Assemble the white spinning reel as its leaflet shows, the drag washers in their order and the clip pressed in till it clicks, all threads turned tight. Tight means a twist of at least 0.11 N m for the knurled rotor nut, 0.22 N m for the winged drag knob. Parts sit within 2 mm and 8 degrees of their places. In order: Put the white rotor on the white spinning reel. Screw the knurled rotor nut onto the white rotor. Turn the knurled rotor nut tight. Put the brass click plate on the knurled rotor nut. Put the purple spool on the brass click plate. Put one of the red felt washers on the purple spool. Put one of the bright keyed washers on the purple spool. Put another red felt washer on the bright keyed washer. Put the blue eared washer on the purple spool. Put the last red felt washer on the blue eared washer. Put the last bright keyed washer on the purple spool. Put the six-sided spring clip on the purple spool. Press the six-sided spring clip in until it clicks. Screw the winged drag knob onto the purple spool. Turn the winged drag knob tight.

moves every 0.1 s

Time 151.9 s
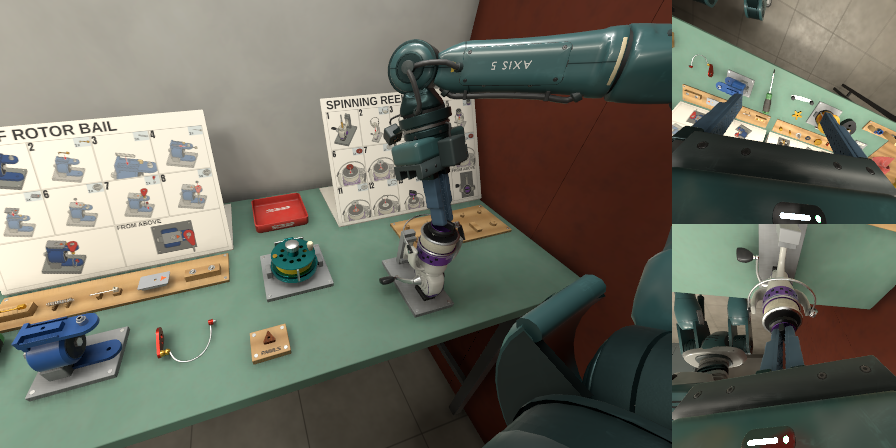C538 R541568336524590464581502558006e591513317 L376526260500600500412500452110e391489189 E471538

R500502499500538501500e519521494
R500502499500539501500
R500502499501539500500e522525489
R499502499501540500500
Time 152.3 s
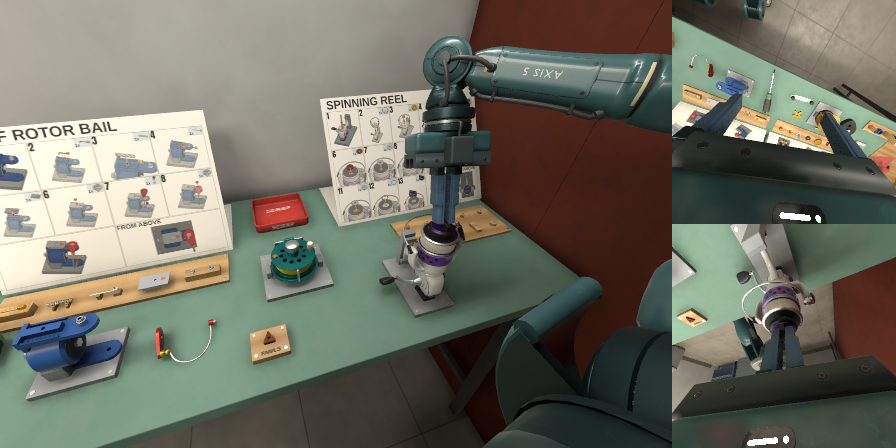C538 R541568336500590457600502504006e599522313 L376526260500600500412500452110e391489189 E471538

R499502499500539500500
R499502499501539500500
R499502499501539500500
R499502499500539500500
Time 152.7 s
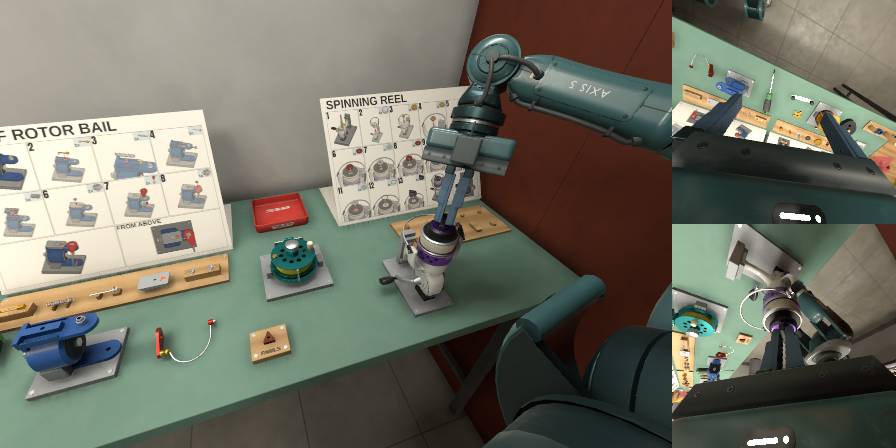C538 R541568336476590464585502447006e608532306 L376526260500600500412500452110e390489189 E471538

R499502499500539500500
R499502499500539500500
R499502499500539500500
R499502499500538500500
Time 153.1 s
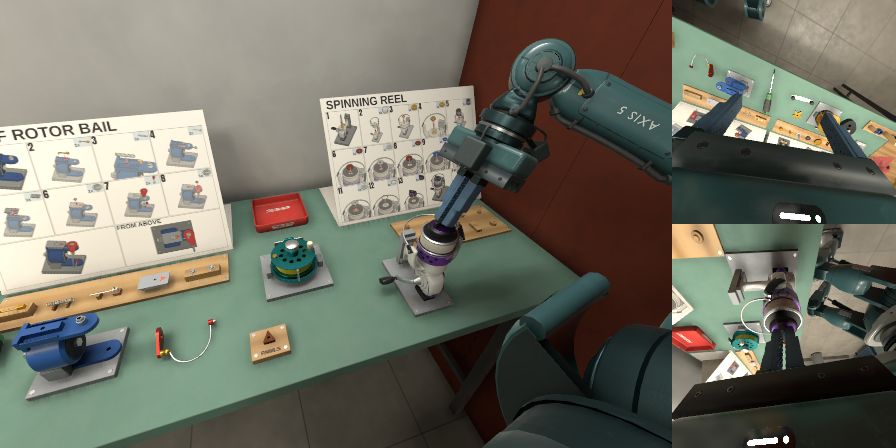C538 R541568336460590484541502409006e614544297 L376526260500600500412500452110e390489189 E471538

R499502499500536500500
R499502499500531500500
R498502499500524500500
R498502499500513500500
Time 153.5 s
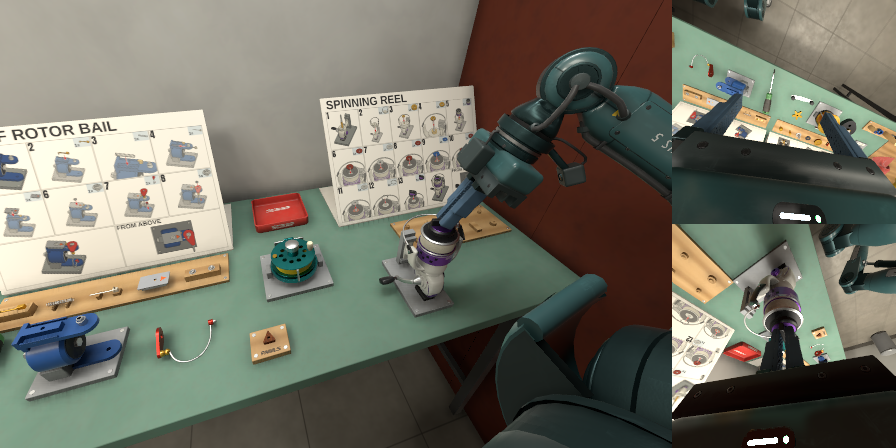C538 R541568336457590505494503400006e617551291 L376526260500600500412500452110e390489189 E471538

hold
hold
R499501499
R500500500500500500540
hold
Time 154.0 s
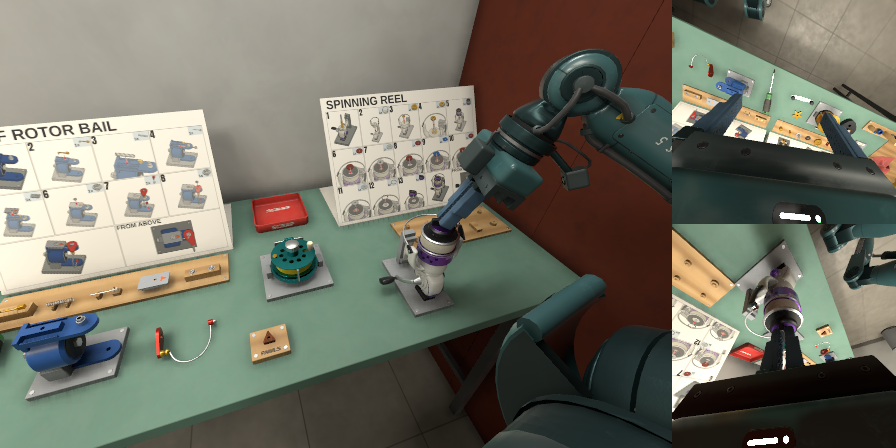C538 R541568336457590506491502400007e617551291 L376526260500600499412500452110e391489189 E471538

hold
hold
hold
hold
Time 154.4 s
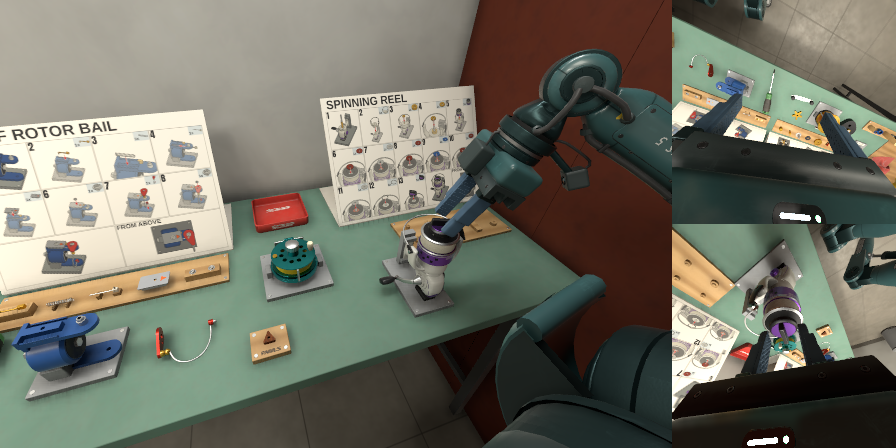C538 R541568336457590506491503400044e617551291 L376526260500600500412500452110e391489189 E471538

hold
hold
R500500500501497500500
R500500500509479497500e498500504
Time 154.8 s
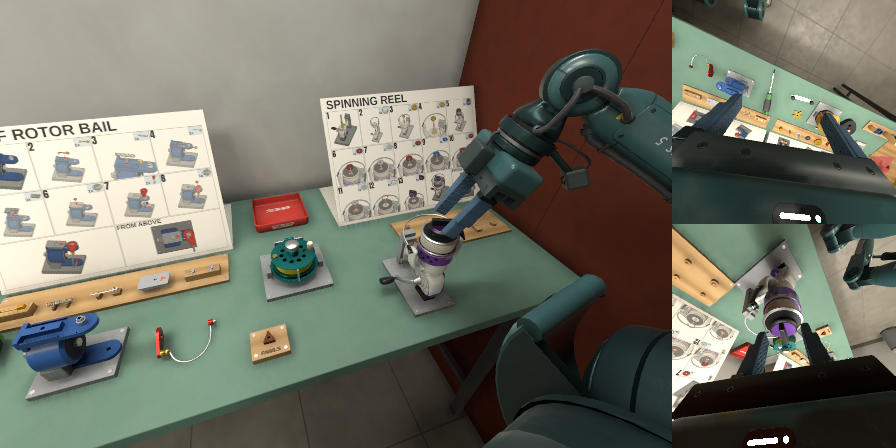C538 R541568336457590506493503400046e617551291 L376526260500600500412500452110e391489189 E471538

R500500500518460494500
R500500500521451493500
R500501499520449493500
R500500500519449493500
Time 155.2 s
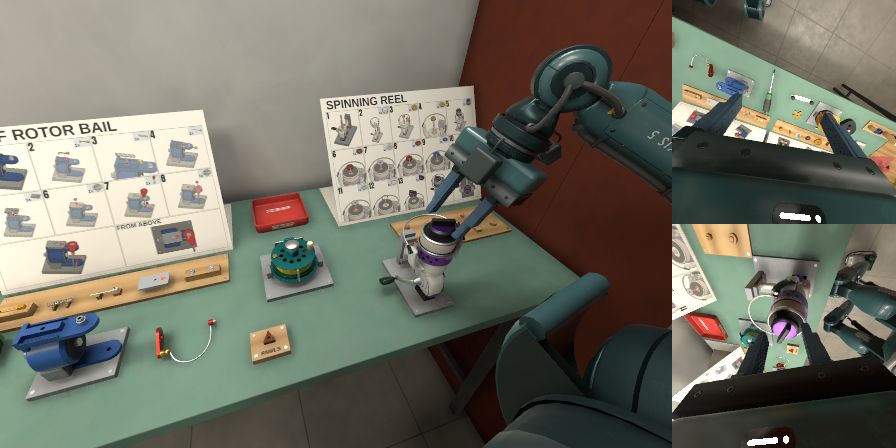C538 R541568336463593505558527423046e616549293 L376526260500600500412500452110e391489189 E471538

R500500500519448493500e498495506
R500500500518447494500
R500500500517448494500
R500501500516448494500
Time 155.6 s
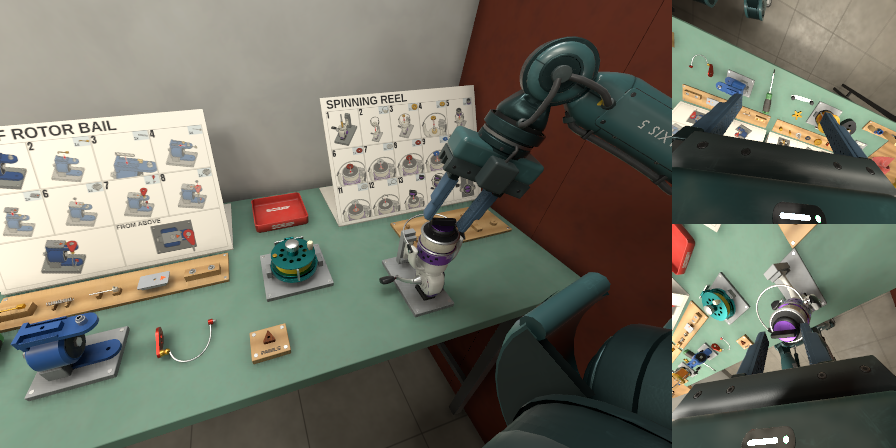C538 R541568336469595504595531497046e615545296 L376526260500600500412500452110e391489189 E471538

R500500500515448494500
R501500500514448494500
R501500500514447494500
R500500500513446494500
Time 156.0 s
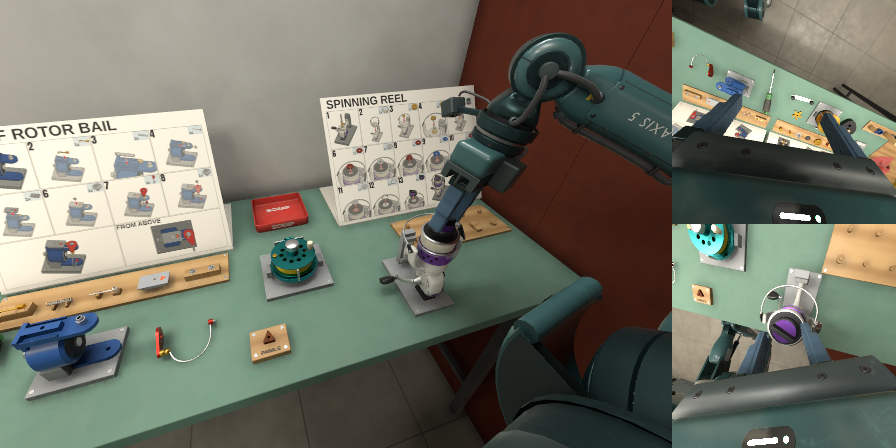C538 R541568336476597503567514573046e614542298 L376526260500600500412500452110e391489189 E471538

R499500500512446494500
R500500500510446494500
R501500500509446494500
R500500500509446495500
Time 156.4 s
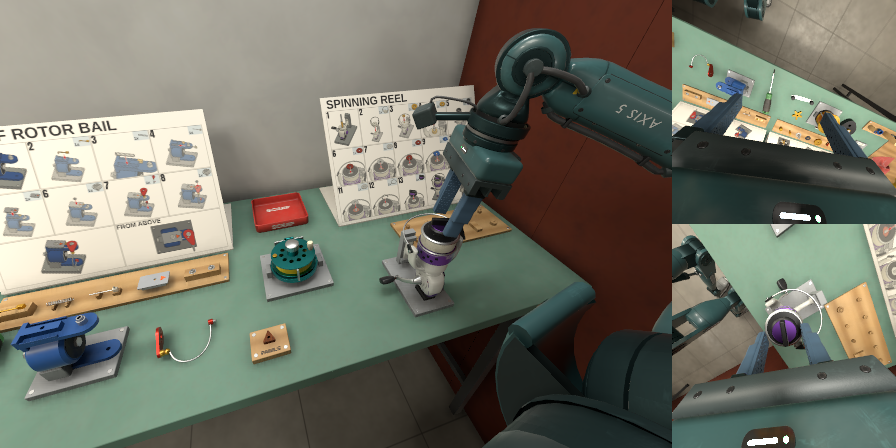C538 R541568336483599502492496600046e612539301 L376526260500600499412500452110e391489189 E471538

R500500500508446495500
R500500500506446495500e496492504
R500500500505446495500
R500500500505445495500
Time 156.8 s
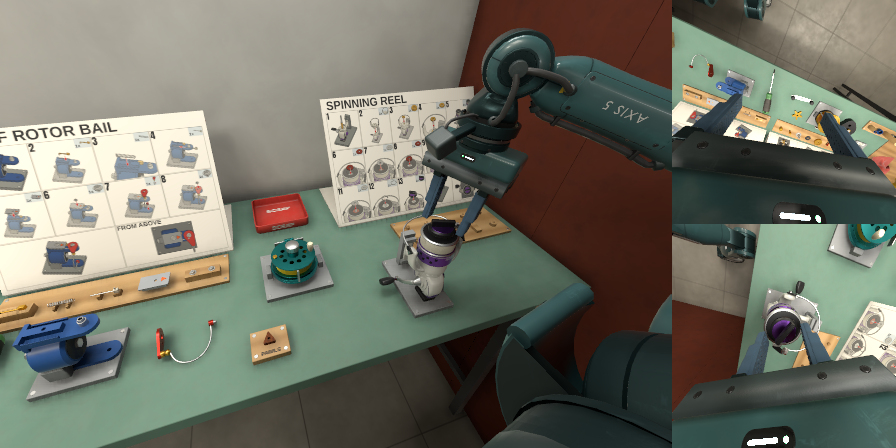C538 R541568336489599501421491560046e611536303 L376526260500600500412500452110e390489189 E471538

R500500500504444495500e496492503
R500500500503444495500
R500499500502446496500
R500500500501445496500
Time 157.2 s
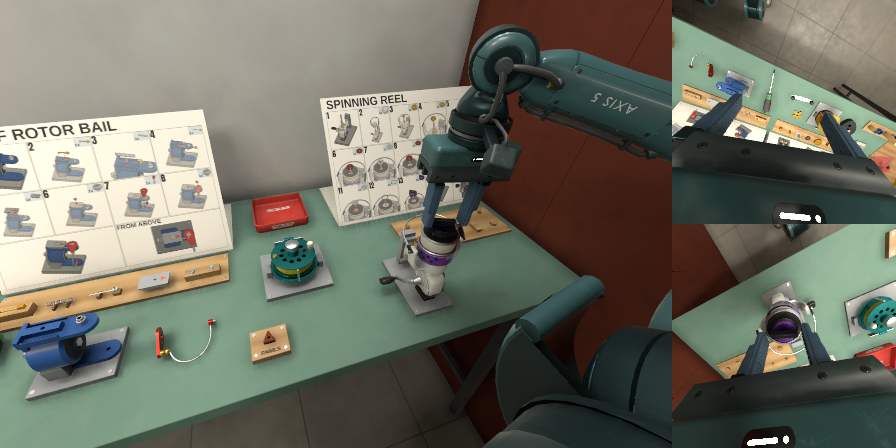C538 R541568336496600500402496480046e609533305 L376526260500600500412500452110e391489189 E471538

R500500500501449496500e496491503
R500500500500468497500
R500499500500489499460
R500500500500498500460
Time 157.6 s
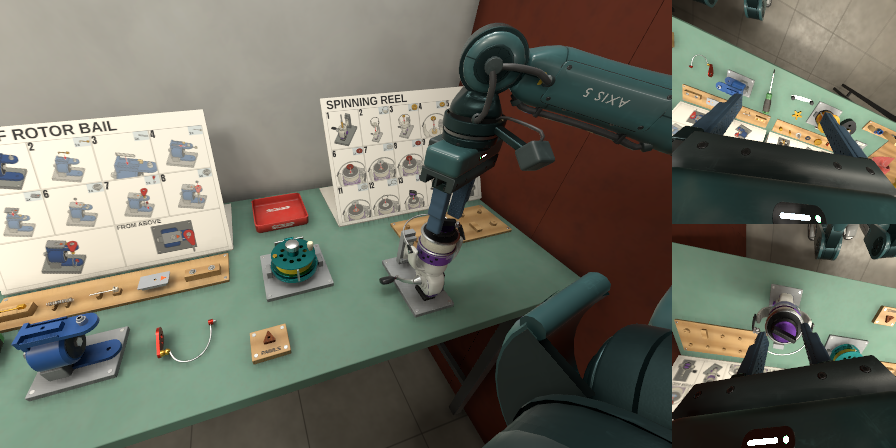C538 R541568336500600500424500435046e608530306 L376526260500600500412500452110e391489189 E471538

R500500500500500500460
R500500500500501500464
hold
hold
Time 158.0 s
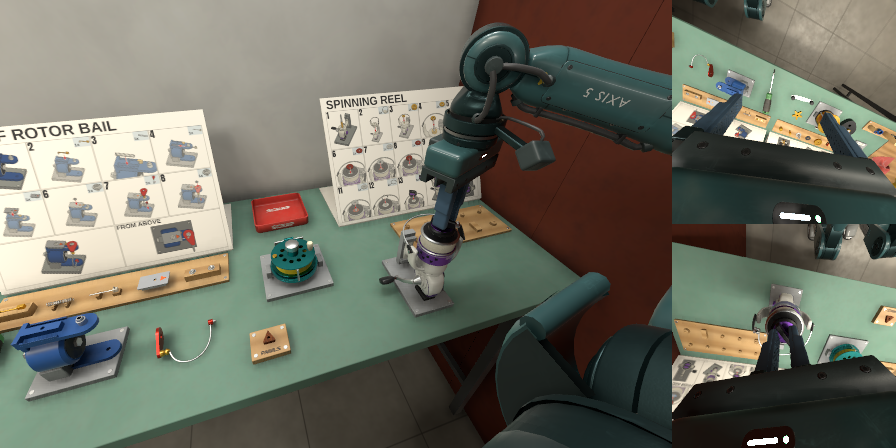C538 R541568336500600500423500436010e608530306 L376526260500600500412500452110e391489189 E471538

hold
hold
R500500500500504500500
R501500500500523500500
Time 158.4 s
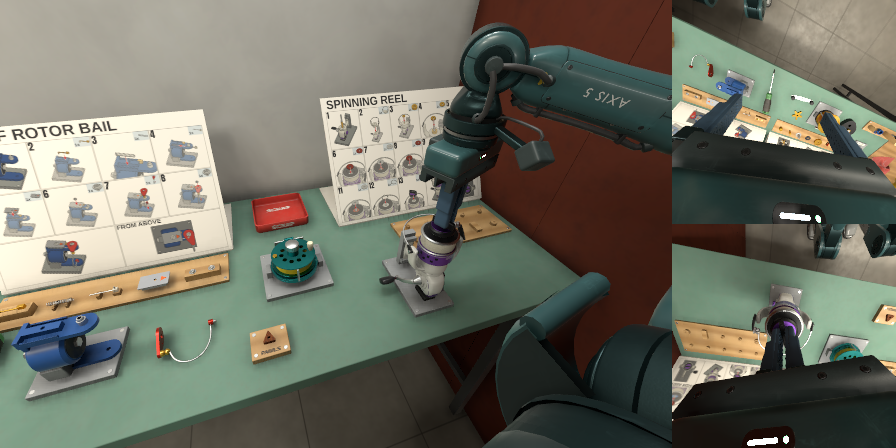C538 R541568336500600500422500438006e608530306 L376526260500600500412500452110e391489189 E471538

R501500500500543500500
R501500500500552500500
R501500500501556500500
R501500500501556499500
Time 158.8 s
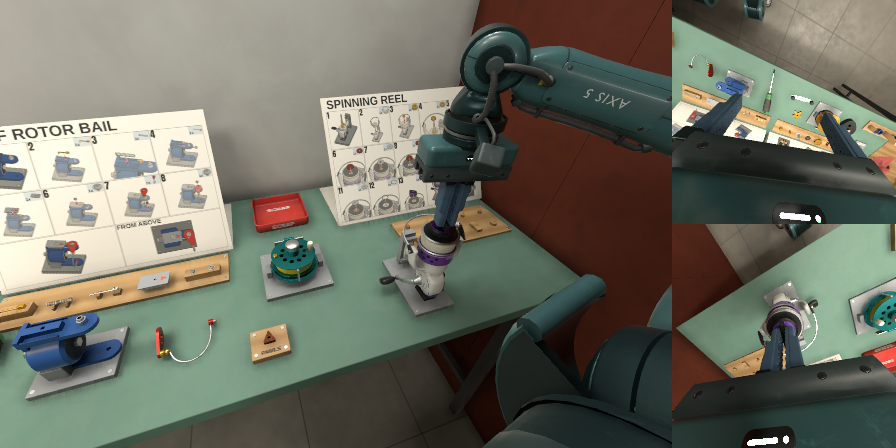C538 R541568336500600500400500506006e608531306 L376526260500600499412500452110e391489189 E471538

R501500500500555499500e501497499
R501500500500555500500
R501500500501555499500
R502500500500556499500
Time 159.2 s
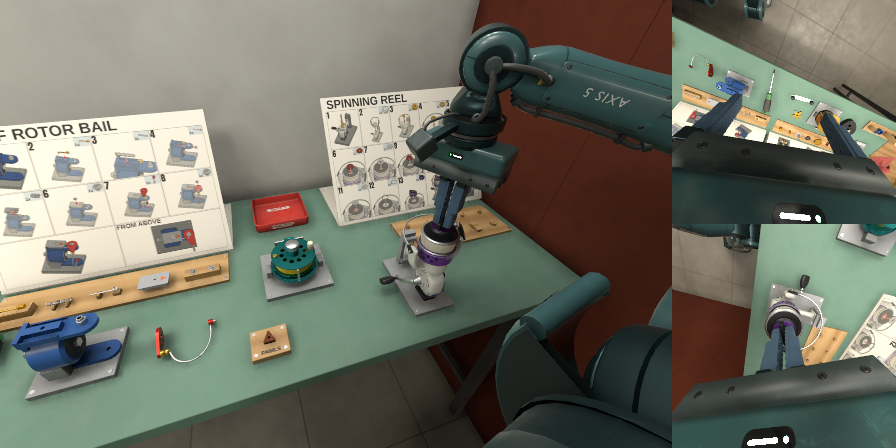C538 R541568336500600500437500578006e608530306 L376526260500600499412500452110e391489189 E471538

R502500500500556500500
R502500500500555499500e500497499
R502500500500555499500
R502500499500555499500
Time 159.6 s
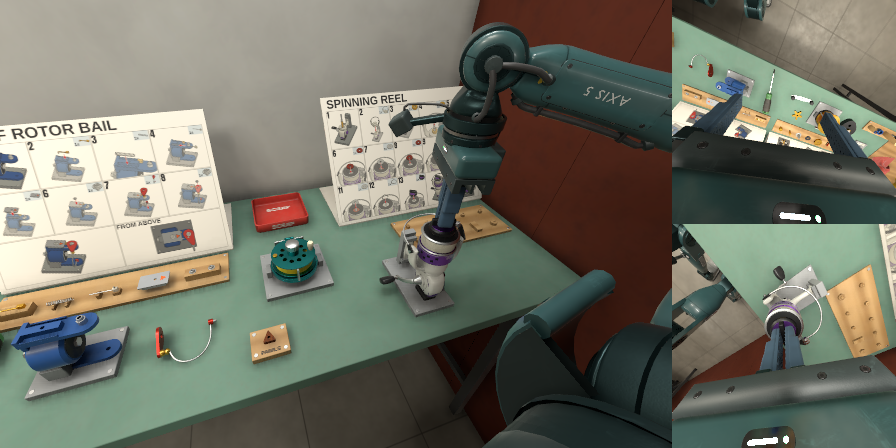C538 R541568336499600500516500599006e608530306 L376526260500600500412500452110e391489189 E471538

R502500499500555499500
R502500499500555499500
R502500499500555499500
R502500499500556499500
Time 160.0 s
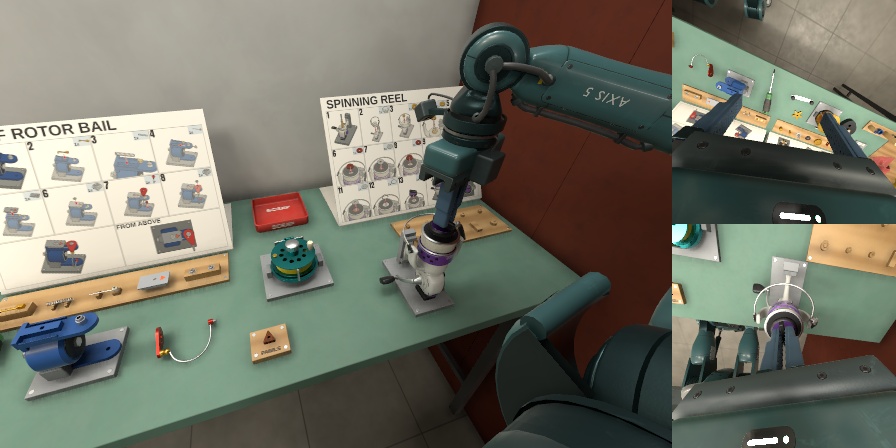C538 R541568336499600500585501553006e608530306 L376526260500600499412500452110e391489189 E471538

R502500499500555499500
R501500499500554499500
R501500499500555499500e500498500
R501500499500556500500
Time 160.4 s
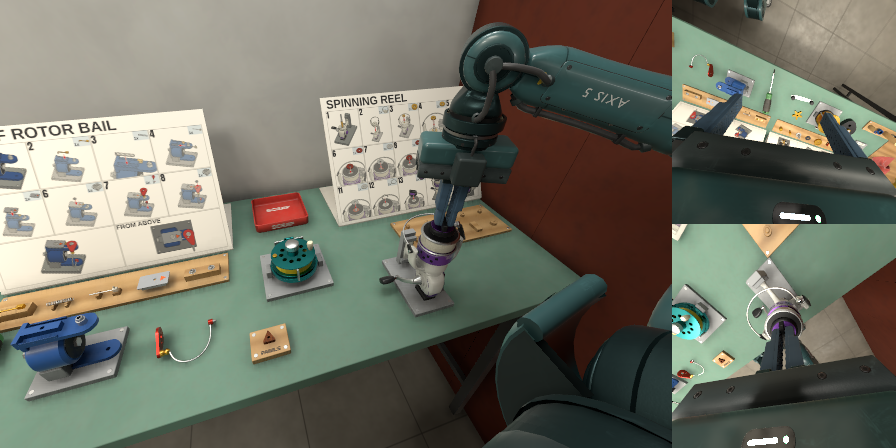C538 R541568336500600500596500473006e608530306 L376526260500600499412500452110e391489189 E471538

R501500499500555500500
R501500499500555500500
R501500499500555500500e499496499
R501500499500555500500
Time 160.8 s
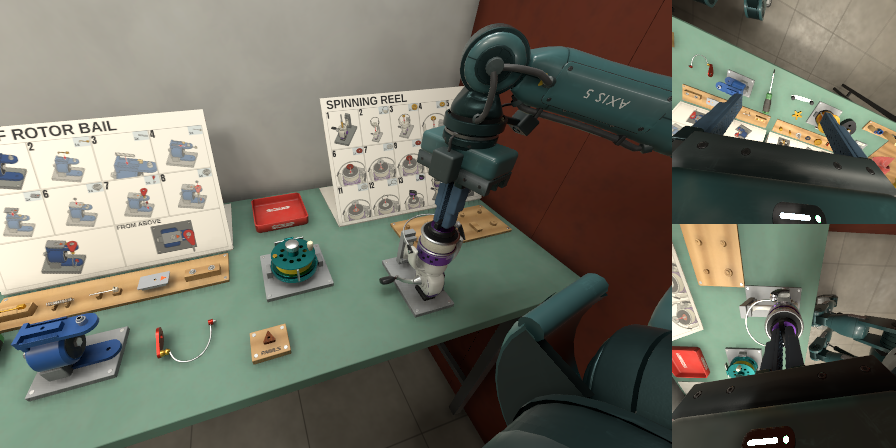C538 R541568336499600500544500410006e608530306 L376526260500600499412500452110e391489189 E471538

R500500499500551500500
R500500499500532499500
hold
hold
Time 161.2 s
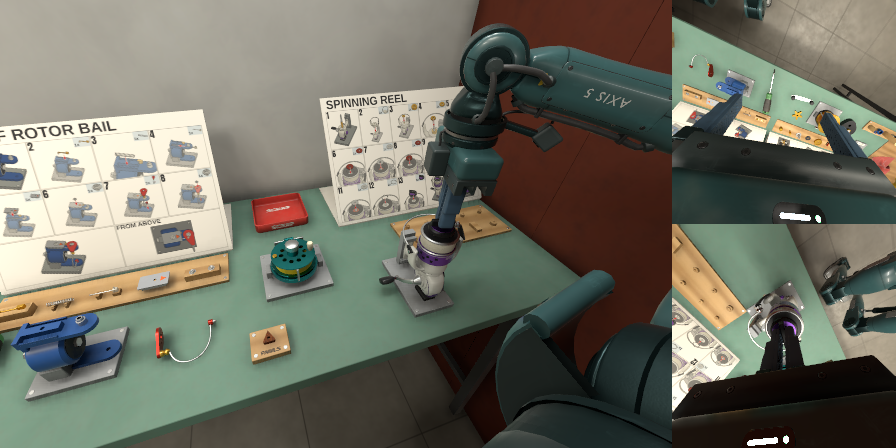C538 R541568336500600500497500400006e608530306 L376526260500600499412500452110e391489189 E471538

R500500499500500500500
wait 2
R500500499499500500540
hold
R500500500
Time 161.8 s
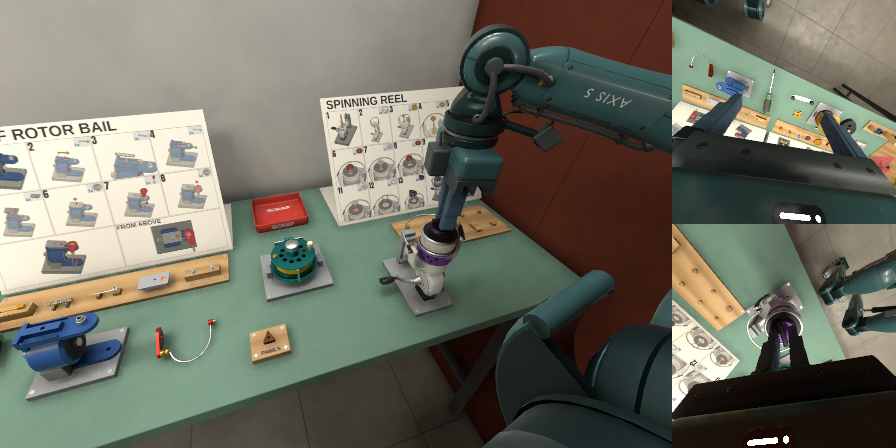C538 R541568336500600500497500400018e608530306 L376526260500600500412500452110e391489189 E471538

hold
hold
hold
hold
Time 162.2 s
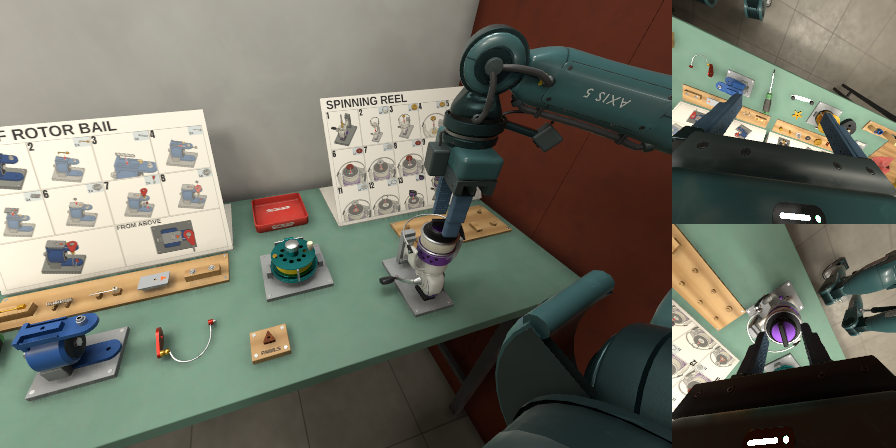C538 R541568336500600500497500400046e608530306 L376526260500600500412500452110e391489189 E471538

hold
R500500500501496500500
R500500500500477500500
R500500500500456500500
